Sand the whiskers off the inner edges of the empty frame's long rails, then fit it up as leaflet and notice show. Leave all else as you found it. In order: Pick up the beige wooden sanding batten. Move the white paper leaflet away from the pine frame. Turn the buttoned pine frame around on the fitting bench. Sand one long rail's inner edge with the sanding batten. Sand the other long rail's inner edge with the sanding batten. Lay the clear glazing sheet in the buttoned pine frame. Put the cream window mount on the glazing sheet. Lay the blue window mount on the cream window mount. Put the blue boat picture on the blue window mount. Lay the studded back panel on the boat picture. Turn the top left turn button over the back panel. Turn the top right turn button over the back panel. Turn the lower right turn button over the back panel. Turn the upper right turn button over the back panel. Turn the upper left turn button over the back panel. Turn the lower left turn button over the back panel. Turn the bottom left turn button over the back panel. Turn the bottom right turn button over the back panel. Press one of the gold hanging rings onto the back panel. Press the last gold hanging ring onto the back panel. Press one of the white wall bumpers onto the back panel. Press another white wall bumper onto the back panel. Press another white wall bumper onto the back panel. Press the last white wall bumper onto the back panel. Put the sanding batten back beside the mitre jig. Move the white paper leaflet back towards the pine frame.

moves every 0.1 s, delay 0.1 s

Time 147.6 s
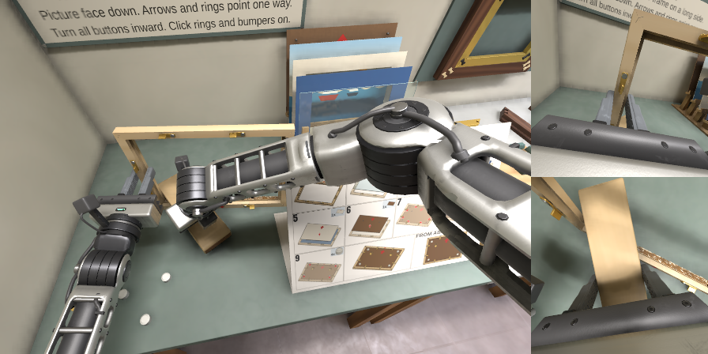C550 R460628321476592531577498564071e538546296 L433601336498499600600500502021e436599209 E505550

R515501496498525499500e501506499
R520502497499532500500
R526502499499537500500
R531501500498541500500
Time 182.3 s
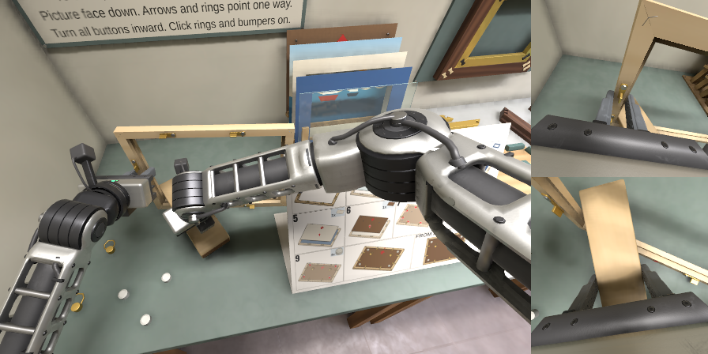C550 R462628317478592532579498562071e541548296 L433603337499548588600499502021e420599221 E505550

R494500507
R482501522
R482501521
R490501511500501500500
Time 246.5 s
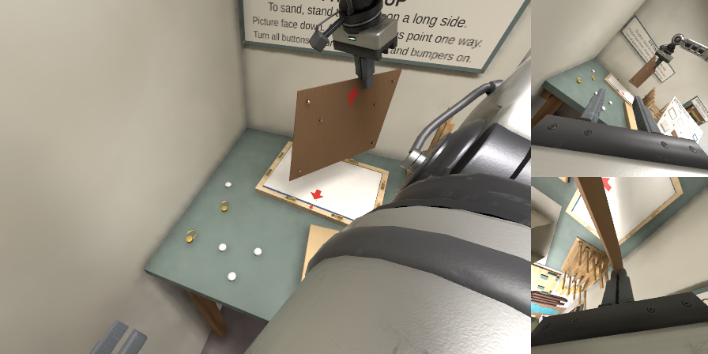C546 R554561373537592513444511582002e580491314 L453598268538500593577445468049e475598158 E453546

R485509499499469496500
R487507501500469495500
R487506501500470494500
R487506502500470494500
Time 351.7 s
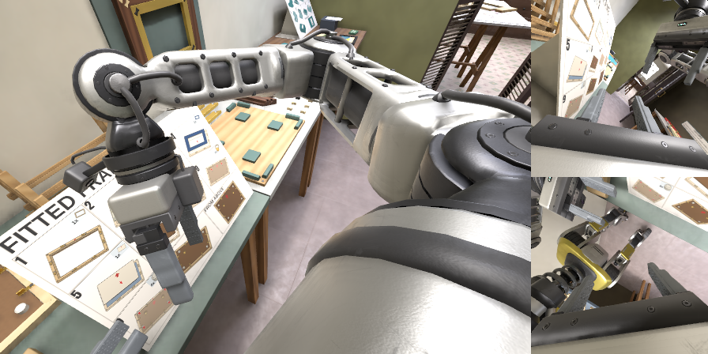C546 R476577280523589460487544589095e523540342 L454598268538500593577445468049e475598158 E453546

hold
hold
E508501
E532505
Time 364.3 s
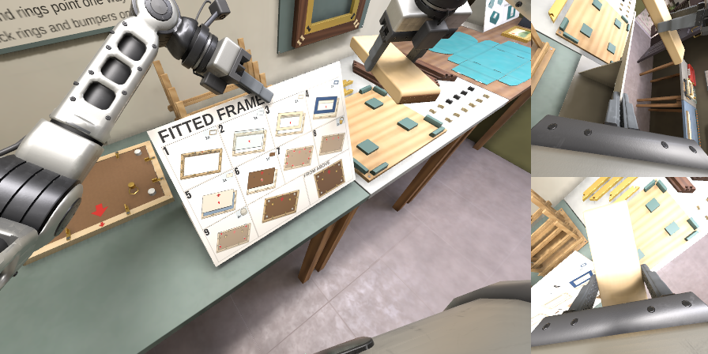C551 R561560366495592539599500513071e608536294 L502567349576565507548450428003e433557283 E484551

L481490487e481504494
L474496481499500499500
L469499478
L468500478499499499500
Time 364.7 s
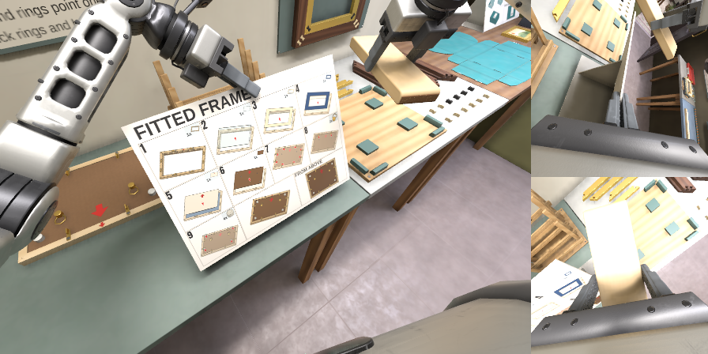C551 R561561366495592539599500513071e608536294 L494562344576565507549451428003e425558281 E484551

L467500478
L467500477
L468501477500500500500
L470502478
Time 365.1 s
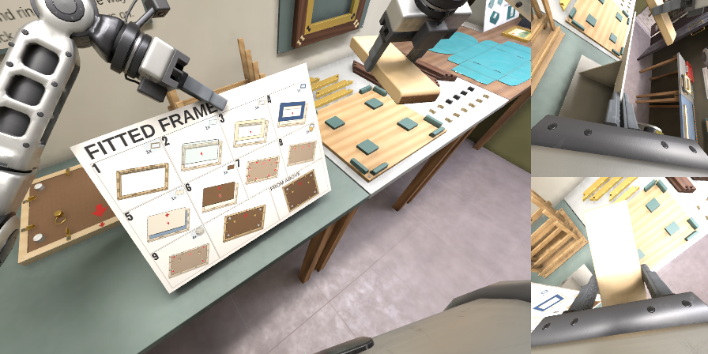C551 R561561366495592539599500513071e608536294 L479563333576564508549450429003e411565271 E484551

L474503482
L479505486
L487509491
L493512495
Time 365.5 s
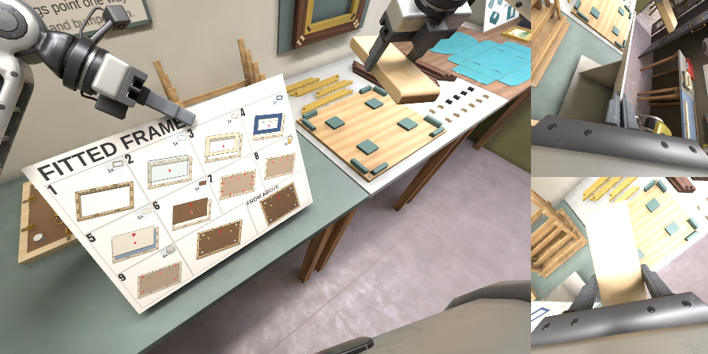C551 R561561366495592539599500513071e608536294 L469564327576564508550450429003e405567265 E484551

L497513498
L499514499
L500511500
L500508500499499500500
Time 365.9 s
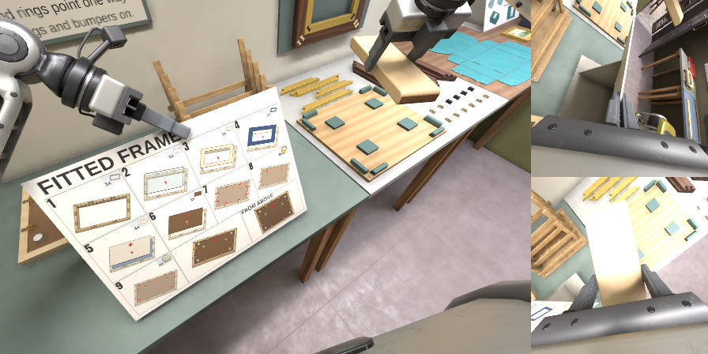C551 R561561366495592539599500513071e608536294 L467570325576564508549451428003e404570262 E484551

hold
L500501499499500500500
hold
hold
R496507498500499500500 L500500500499500500490
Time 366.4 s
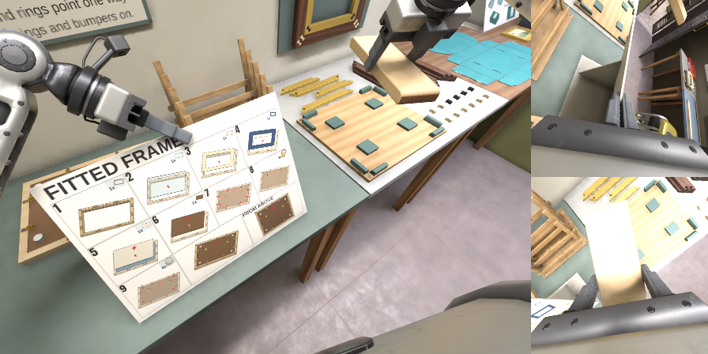C551 R561561366495592539599500513071e608536294 L467572325576564508550450429003e404571261 E484551

R491517497500497500500 L500501500500500500533
R484530496500494500500
R479541494500491500500 L500500500
R476547492500490500500 L499496501
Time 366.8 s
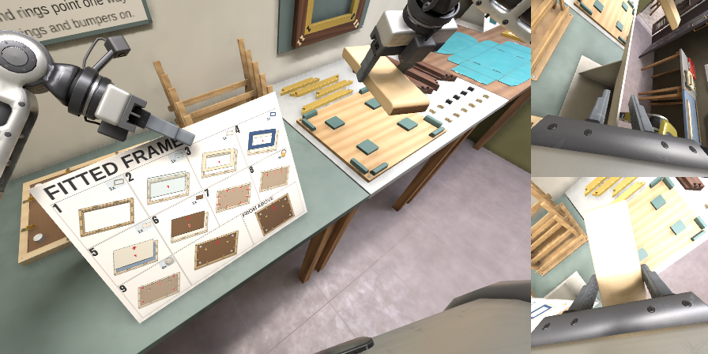C551 R556570365493592538598500520071e608540293 L467572326576564508550450429036e404571261 E484551

R475547492500490500500 L498491503
R474548492500490500500 L497483505
R475548493500489500500 L495477507
R475547493500489500500 L494475508
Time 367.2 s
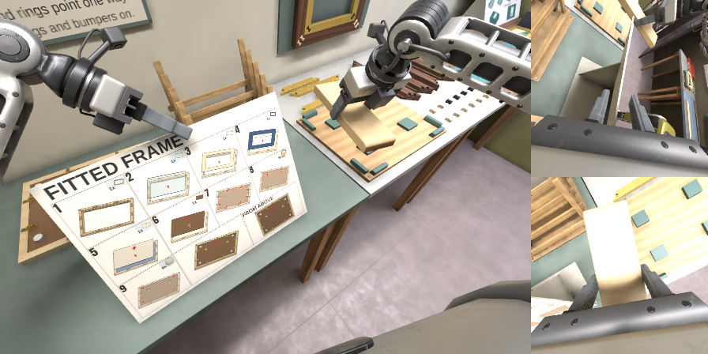C551 R547589362488592537595499532071e607545294 L466569327576564508550450429036e404569263 E484551

R476547492500490500500 L493474508
R476546492500491501500 L492474505
R479543493500492501500 L490473501
R484536494500494500500 L488473496
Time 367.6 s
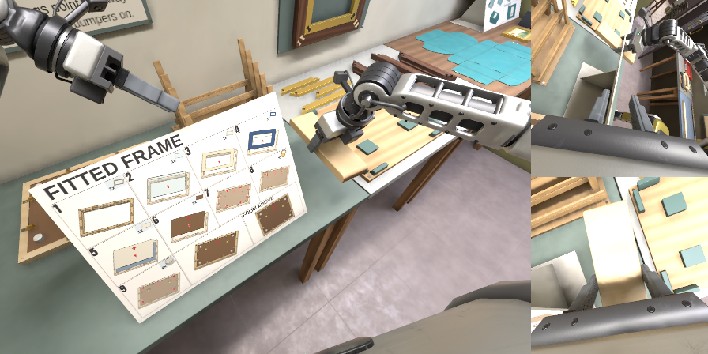C551 R536609359482592534588500547071e603554295 L463557330576564508550450429036e404562268 E484551

R489529496500496500500 L486475493
R494523497500498500500e494507502 L488480493
R497520498e496505501 L492486495
R498518499 L496493497
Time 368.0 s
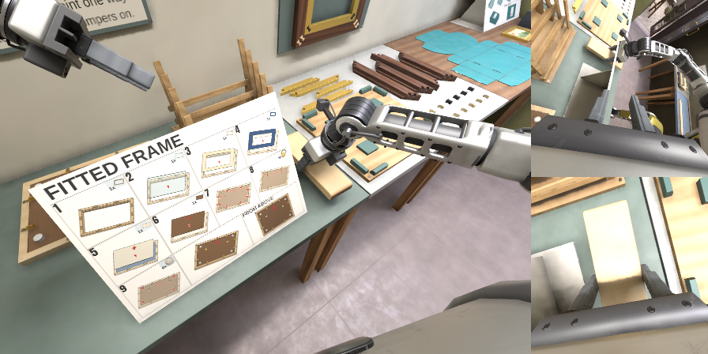C551 R531623357480592533585500553071e599559296 L458547328576564508550450429036e402557269 E484551

R498518498
R498514499
R499509499
R500504499
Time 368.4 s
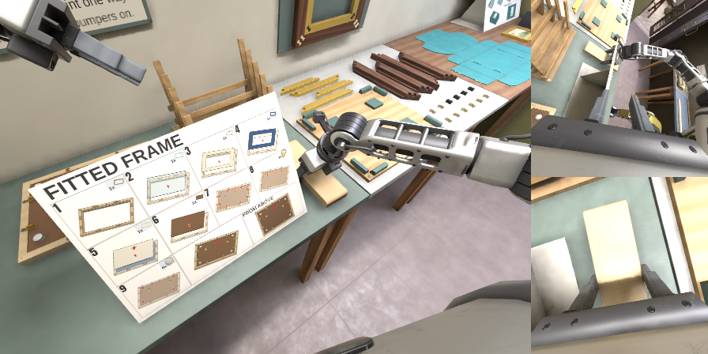C551 R530631356480592533585500552071e597562296 L457545327576564508550450429036e401556269 E484551

R500501500500500500514
hold
hold
hold
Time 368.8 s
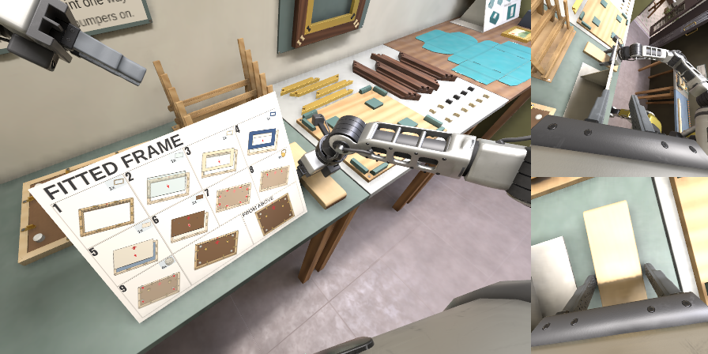C551 R530632356480592533585500552085e596563296 L457545327576564508550450429036e401556269 E484551

R500499500
R500495500
R501489500
R502479500
R503471500
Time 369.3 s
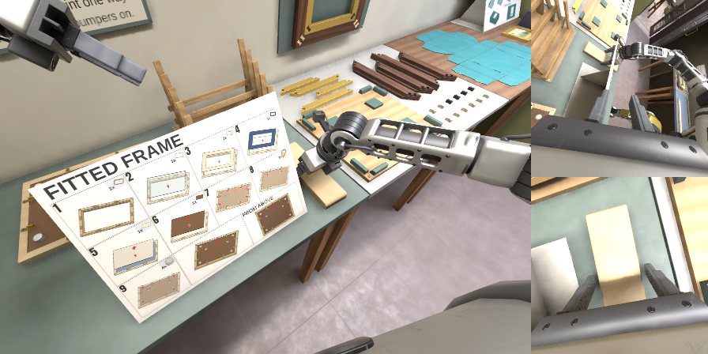C551 R530629356480592533585500552085e597562296 L457545327576564508550450429036e401556269 E484551

R506466500
R510462498
R517459496
R520458496
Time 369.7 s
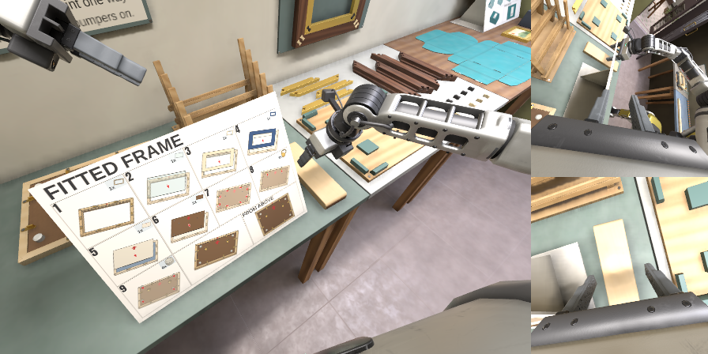C551 R534613356480592533585500552085e601556295 L457545327576564508550450429036e401556269 E484551

R517465496
R512475496
R506487498
hold
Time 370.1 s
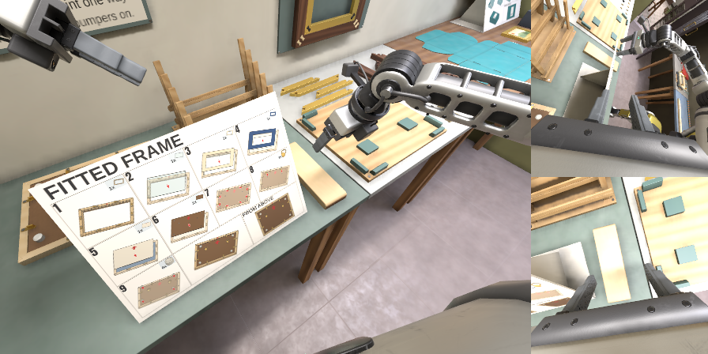C551 R540600354480592533585500552085e608548292 L457545327576564508550450429036e401556269 E484551

hold
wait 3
R501501501
hold
hold
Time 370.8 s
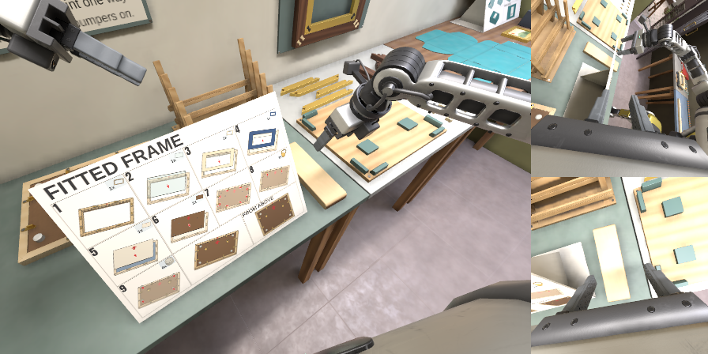C551 R540600354480592533585500552085e608548291 L457545327576564508550450429036e401556269 E484551

hold
hold
hold
hold
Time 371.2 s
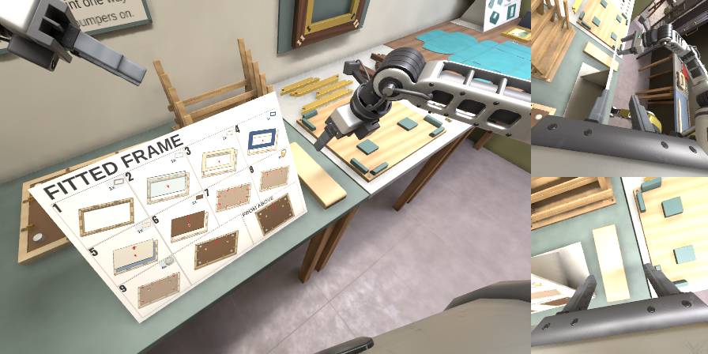C551 R540600354480592533585500552085e608548291 L457545327576564508550450429036e401556269 E484551

hold
hold
hold
hold
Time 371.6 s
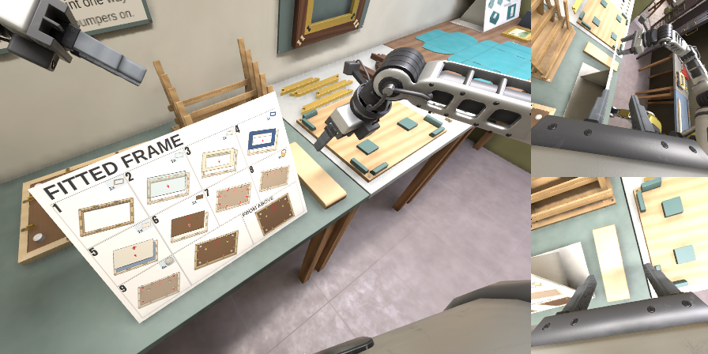C551 R540600354480592533585500552085e608548291 L457545327576564508550450429036e401556269 E484551

done
